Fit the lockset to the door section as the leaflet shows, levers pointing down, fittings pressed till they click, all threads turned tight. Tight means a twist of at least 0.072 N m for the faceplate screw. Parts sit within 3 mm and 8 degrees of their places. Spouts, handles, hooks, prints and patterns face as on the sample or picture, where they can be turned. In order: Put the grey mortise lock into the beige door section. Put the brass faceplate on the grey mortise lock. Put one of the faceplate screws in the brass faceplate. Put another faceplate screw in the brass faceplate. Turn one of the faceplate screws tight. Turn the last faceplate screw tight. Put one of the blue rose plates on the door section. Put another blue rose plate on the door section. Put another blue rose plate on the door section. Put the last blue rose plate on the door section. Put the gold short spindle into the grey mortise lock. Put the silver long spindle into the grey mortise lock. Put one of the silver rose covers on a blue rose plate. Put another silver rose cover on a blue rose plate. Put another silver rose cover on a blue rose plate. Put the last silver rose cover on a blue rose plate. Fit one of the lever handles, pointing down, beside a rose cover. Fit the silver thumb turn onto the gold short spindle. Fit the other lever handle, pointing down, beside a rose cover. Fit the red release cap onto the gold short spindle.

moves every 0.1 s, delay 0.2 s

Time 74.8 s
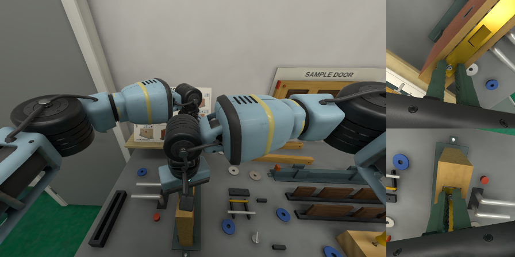C535 R495595302500600500402500478007e571529301 L496596353499600501414499449014e434537307 E502535

R500501500499559499500e496488497 L502503500499441499500
R500501500499559499500 L502503500500440499500
R500501500499560499500 L502503500500439499500
R501501500499560499500e496486495 L501503500500440499500e502494499
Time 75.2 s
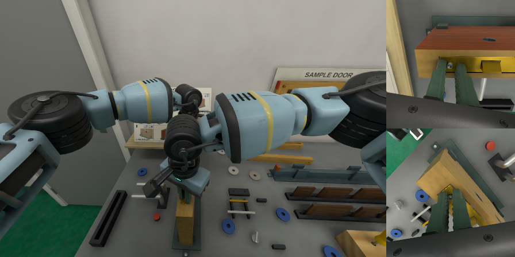C535 R495595303500600500428500569007e569523299 L496596353499600500494500400015e434534307 E502535

R501501500500560500500 L502503500500440499500
R501501500500560500500 L502503500500439499500
R501501500499560499500e494485494 L502503501499439499500
R501501500499560499500 L501503500499440500500
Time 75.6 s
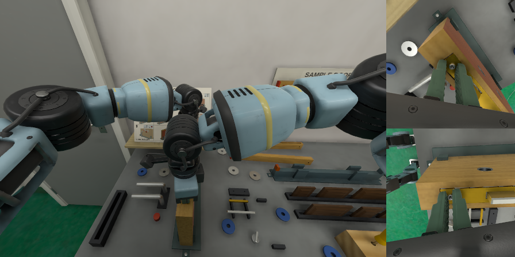C535 R495595303500600500509500600007e568517297 L496597353499600501575501433015e435532306 E502535

R501501500499560499500 L500503499499440500500
R501501500499560499500e493483492 L500503498499440500500
R501501500499560499500 L500503498499439499500e502491498
R501502500500560499500 L501503498499439499500
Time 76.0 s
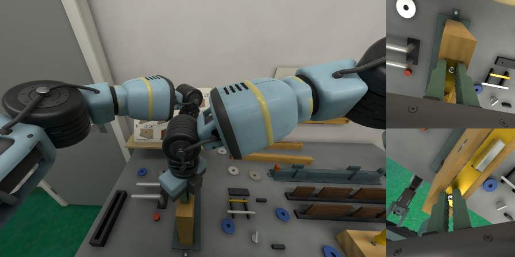C535 R495595303500600500577500564007e566512295 L496597354499600501600501506015e436530306 E502535

R501502500500560499500 L503503498499439499500
R501502500500560499500 L502502499499440499500
R501502500499560499500 L502502499499440499500
R501502500500529500500 L502502499500471500500
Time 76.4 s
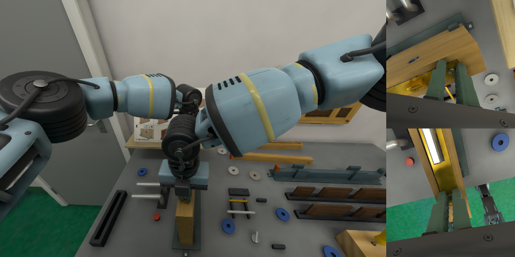C535 R495595303500600500598500480007e561504291 L496597354499600501557500582014e438526305 E502535

R501501500500481500510 L503503499500519500486
R501501500500449500507 L502503499500550500500
R501501499500440500500e512518513 L500503501500560500500
R500501500500438501500 L499503499500562500500
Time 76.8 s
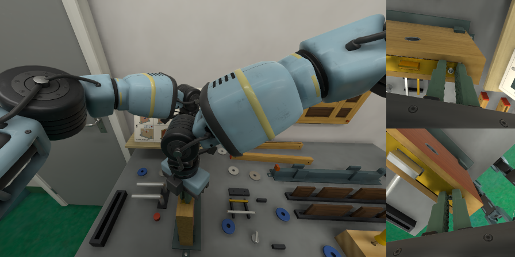C535 R495595303500600500585500447007e559501289 L497597353499600501525500597012e439525305 E502535

R499501500500439501500 L499503499500562500500e496507502
R499501501501439501500 L499503498500562500500
R499501501501439501500e507516508 L499503498500562500500
R498501500500440501500 L498503498500562500500
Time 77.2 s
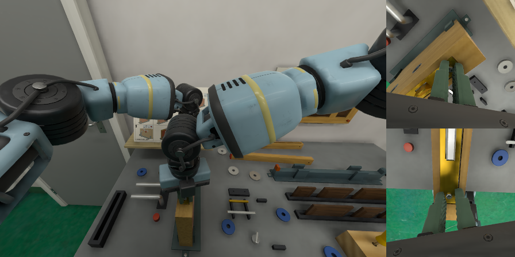C535 R495595302500600500590500543015e565511294 L496596353499600501595501532008e436529305 E502535

R498501500500440501500 L498503498500562500500
R499501500501439501500 L498504498500562500500
R499501500501439501500e505514505 L497504498500562500500
R498500500500440500500 L497504498500562500500
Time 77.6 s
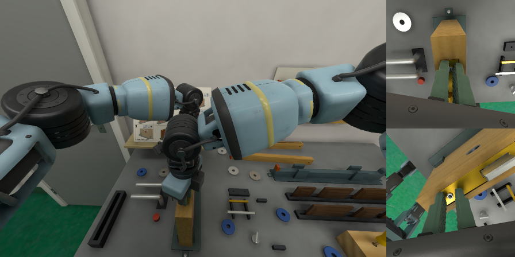C535 R495595302500600499533501594014e567516296 L497596353499600501590501456008e436531306 E502535

R498500500500440500500 L497504498500563500500
R499501499500440501500 L496504499500562500500e497505501
R499500500500440501500 L496504499500561500500
R499500500501441500500e502510503 L496504499501561500500
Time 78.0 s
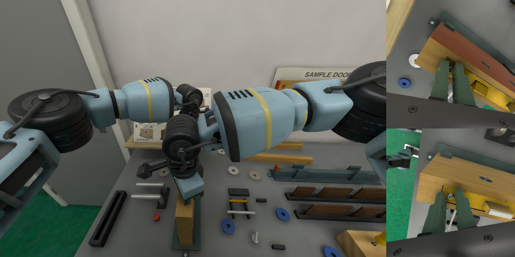C535 R495595303501600500446501584014e569523299 L497596353499600501520501402008e435534306 E502535

R499501500501442500500 L496504499501560501500
R499500500500443500500 L496504500500559501500
R499500500500443500500e502509502 L496504500500559500500
R499500500500442501500 L496505500500559500500
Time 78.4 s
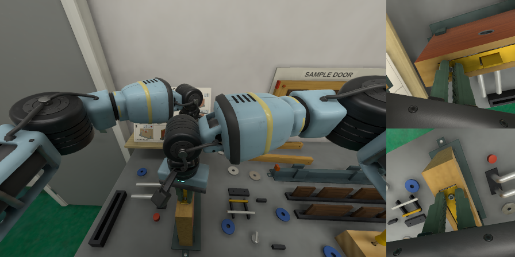C535 R495595302500600500401500512014e570528300 L497596353499600501437500422008e434536307 E502535

R499501500501443500500 L497505500500559500500
R499501500501443500500e501507502 L497505500500559500500
R499500500500443500500 L497505500500559500500e497503501
R500500501500450500500 L497505500500552500500
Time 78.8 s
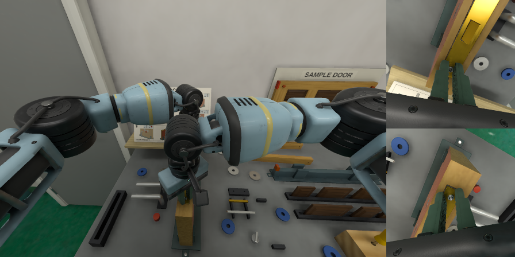C535 R495595303500600500434500425014e571533302 L497596353499600501400499507008e434539307 E502535

R500500501500471500500 L498505500500531500500
L498505501
hold
hold
